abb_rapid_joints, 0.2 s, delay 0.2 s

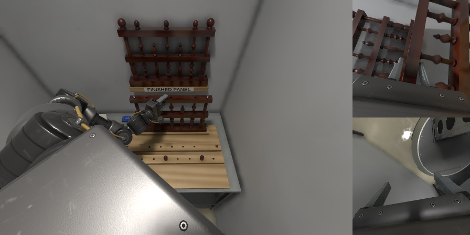R joints -33 28 -38 78 2 -35 46, 9 -299 622, 1 2 -100, 1 100 2, 110. L joints 24 66 -87 108 71 -19 -41, 515 451 1081, 100 5 0, 0 0 -100, 38. Torso joints 917. Base. Head 39 50. Camera 109 48 1609, 50 41 -76, 63 -78 0
T_ROB_R: MoveAbsJ [-32.8,27.7,-38.4,77.5,1.6,-34.6,45.7], vmax, fine, tool0;
T_ROB_R: g_MoveTo 110.0;
T_ROB_L: MoveAbsJ [23.9,65.6,-87.3,108.5,71.4,-18.8,-40.8], vmax, fine, tool0;
T_ROB_L: g_MoveTo 37.8;
Set_torso [917.0];
Set_base [0.0,0.0,0.0];
Set_head [39.1,49.9];

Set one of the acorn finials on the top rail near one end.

T_ROB_R: MoveAbsJ [-32.7,27.6,-38.5,77.3,1.7,-34.4,45.7], vmax, fine, tool0;
T_ROB_L: MoveAbsJ [16.5,64.6,-82.9,115.0,74.1,-17.8,-48.6], vmax, fine, tool0;
Set_head [39.0,49.9];
